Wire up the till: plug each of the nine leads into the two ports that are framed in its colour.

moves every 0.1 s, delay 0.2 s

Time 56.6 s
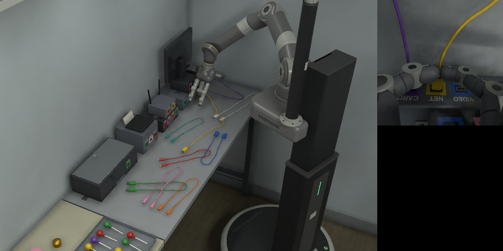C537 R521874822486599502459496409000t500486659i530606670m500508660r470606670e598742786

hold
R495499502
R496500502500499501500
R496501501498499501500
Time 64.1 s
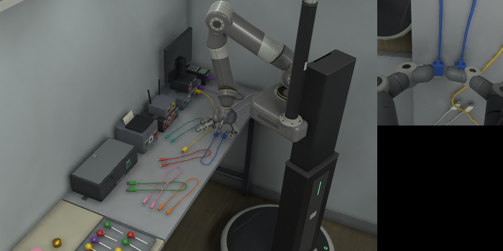C537 R544876730499599516407493536014t500480658i530621660m500517660r470619662e531710705

R500510500t500502499i500501499m500495498r500502498
R501506500t500501500i500504496m500499500r500502498
R501504500m500502501r500502498
hold
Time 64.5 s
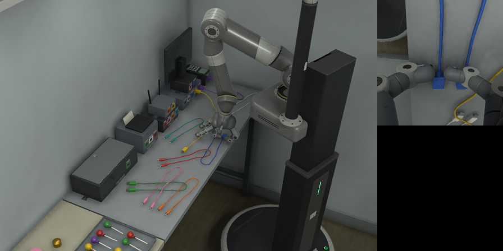C537 R544882730499599516407493536010t500481657i530620661m500514659r470623659e526718705

Ri500503497
Rt500503501i500505496m500496501
Rt500504501
R499501501t500504501m500495500
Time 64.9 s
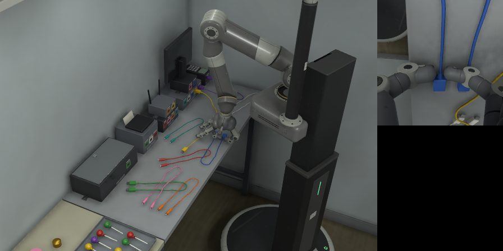C537 R544883730499599515407493536011t500482657i530619662m500516660r470624657e526719706

Rt500504501m500494500
Rt500503501m500494500
Rt500503501m500496500
R500501500t500500499m500497499
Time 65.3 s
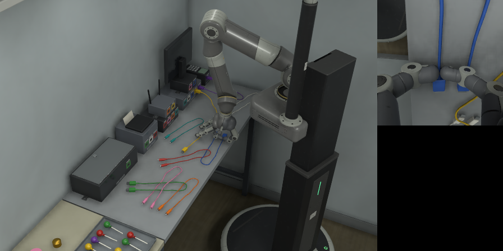C537 R544883730499599515407493536000t500487657i530623659m500509661r470625657e526719706

Rt500502498i500499500m500494496r500496503
R500501500t500503498i500497503r500493506
R500496500i500496503m500494497r500492506
R500490500i500497502r500492506
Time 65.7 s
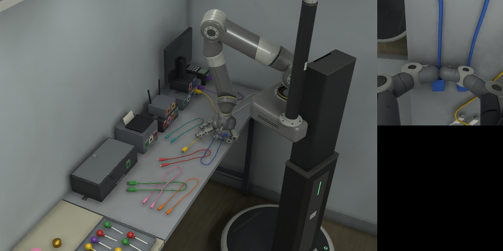C537 R544883730498599515407493536000t500487657i530621661m500508660r470622659e526719706

R501487500t500502499i500496503r500492506
R501488500i500493505m500496497r500493505
R500493500r500494504
hold
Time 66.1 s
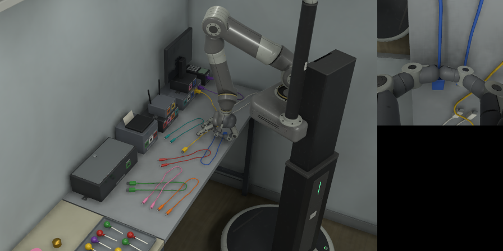C537 R544879730498599516407493536000t500487658i530616664m500508661r470612666e528715705

Ri500496502
Rm500495498
R500499500i500497501
R498494499501500499500
R496488497503500498500
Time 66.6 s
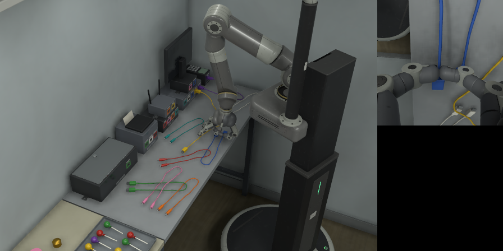C537 R544878730498599516407493536000t500487658i530608669m500508660r470608669e529713705

R493479493505500496500
R491471489507501494500
R489467488509501494500i500499501m500495497r500498501
R489467488509500494500t500503499i500497502m500494497r500496502
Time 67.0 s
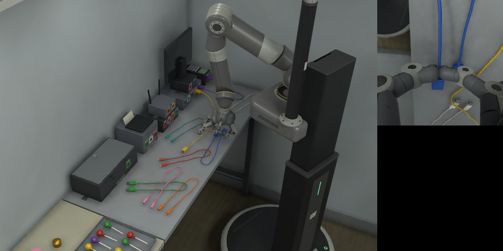C537 R542872729502598519407494536000t500487658i530607669m500508661r470608669e531708697

R488466487509500494500r500496502e527483446
R486461486509500494500r500498501e532481454
R484457485511500494500t500503498i500501500r500501500e535481460
R482452482512500494500i500502499r500502499e537481466
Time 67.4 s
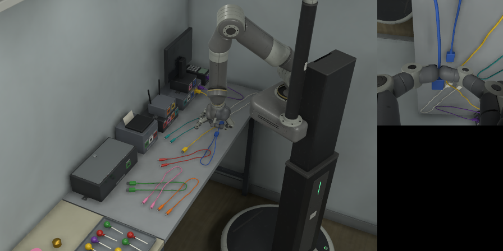C537 R538858723510595531407498536000t500487658i530605671m500508661r470605671e541699672

R479448480513500494500i500502499r500502499
R478446479513499495500i500502499
R478445478512499495500r500501499
R479444479511500495500r500501499
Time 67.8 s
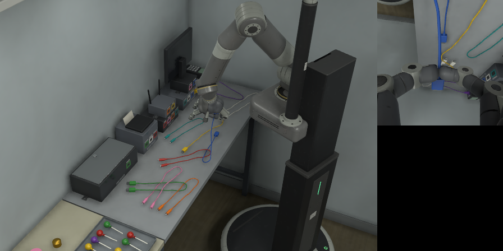C537 R530837716517587545407500536000t500487658i530606670m500508661r470606670e557690658

R479443480510500496500e521488502
R481443482508500497500e517484516
R482442484506500497500e515484519
R483441485505500498500e515487516
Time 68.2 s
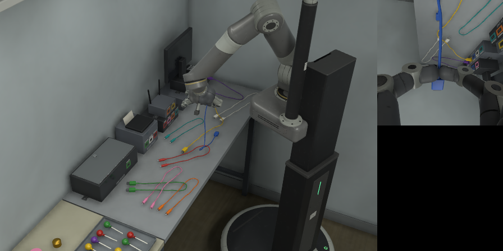C537 R521812707522578558406500535000t500487658i530608670m500508661r470607670e570683655

R484440484504500498500e513489516
R484440484503500498500
R483441486503500498500
R483441488503500499500e504496508
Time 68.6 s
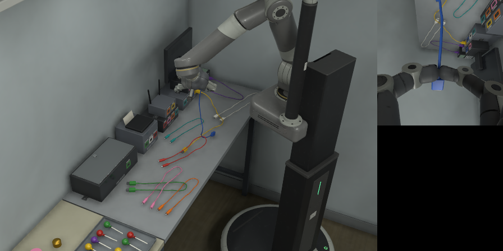C537 R514786700523574563406500534000t500487658i530608670m500508661r470607669e578677664

R483441492503500499500e502497508
R483443502
R482448510502500499500
R480461520
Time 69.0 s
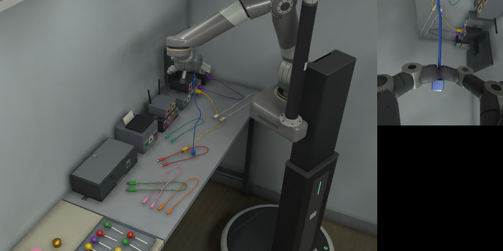C537 R507760695523572565406500534000t500487658i530608670m500508661r470607669e581674668

R478478529
R477502534
R480523533501499499500
R488536533
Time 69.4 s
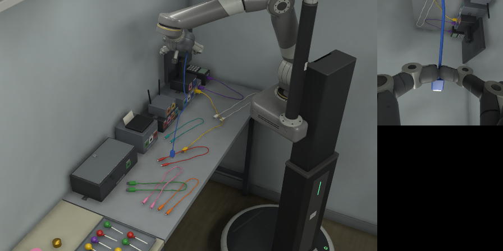C537 R499744702524572566406500534000t500487658i530608670m500508661r470607669e578675669

R498541535500498501500
R509539541498497502500
R517534546497496502500
R522531548497496502500
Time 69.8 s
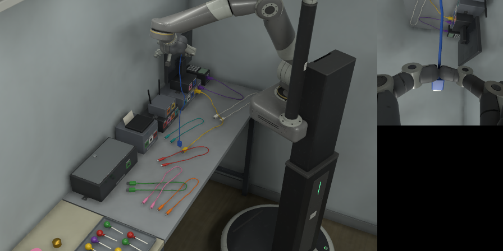C537 R493757717524571567406501533000t500487658i530608670m500508661r470607669e571678670

R523530550497495502500
R523531549496492502500
R523533548495489502500e515492518
R523536546494485502500e514493517
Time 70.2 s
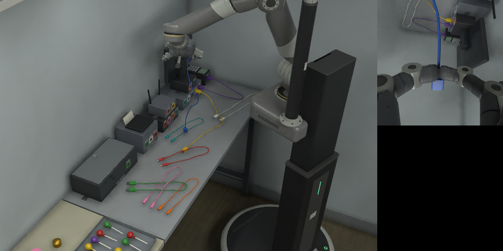C537 R501772738519573565404501528000t500487658i530608670m500508661r470607669e574674678

R523539544493482501500
R522541543493480501500
R521543543493479501500
R519541537493480500500
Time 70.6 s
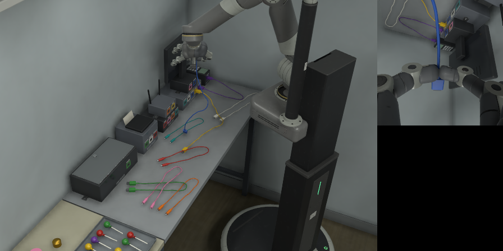C537 R511787758506579561400501508000t500487658i530608670m500508661r470607669e579672686

R516540531494481500500
R513537527495483500500
R511534523495484500500
R510532519495485499500
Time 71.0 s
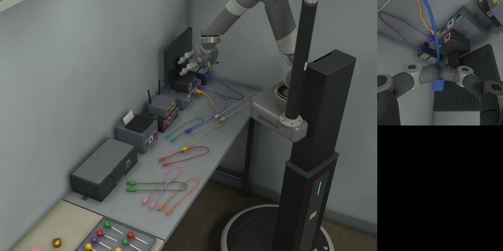C537 R519806775489584552402501478000t500487658i530608670m500508661r470607669e574673694

R509531518496486499500
R509531518496487499500
R508532518496486499500
R508532519496486498500e487518536
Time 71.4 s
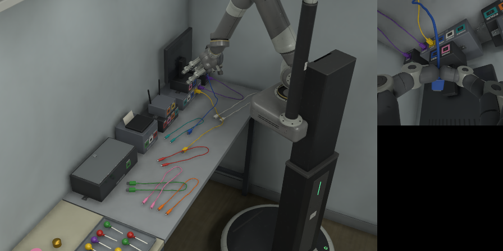C537 R523820784480588543410501457000t500487658i530608670m500508661r470607669e567678707

R508537521495484497500e479526535
R509546524494480496500
R508552527493478495500
R505553528492477494500
